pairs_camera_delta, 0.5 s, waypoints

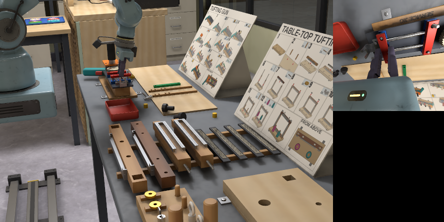R -159 -136 1549, -16 95 28, -26 -32 91, 15. Base. Camera 1218, -4 -94 -33

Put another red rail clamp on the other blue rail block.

position x=+0 y=+12 z=+4 grip=-6 | base forward=+0 left=+0 turn_left=+0.0
